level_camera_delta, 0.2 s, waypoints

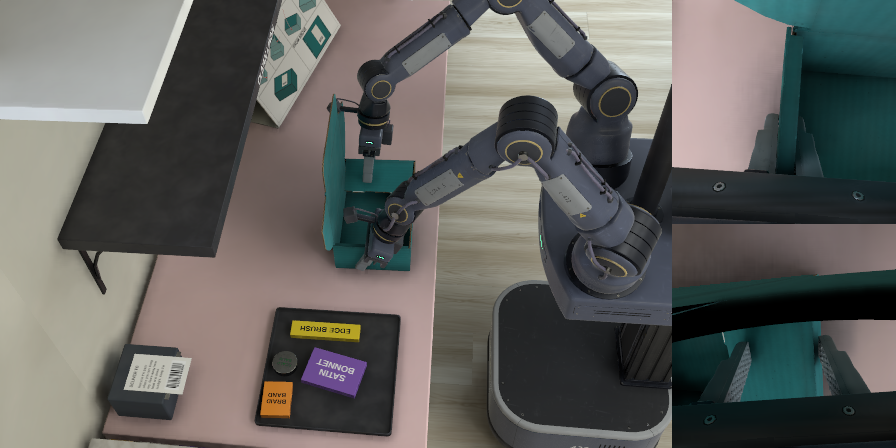R -26 1335 1204, -11 97 -21, 12 23 97, 58. L -48 1388 986, -43 90 4, 11 1 99, 9. Base. Camera 1412, -6 78 62, 100 7 0

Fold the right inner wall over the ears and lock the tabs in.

R501518501518500499486 L499503499500501504495 B500500500
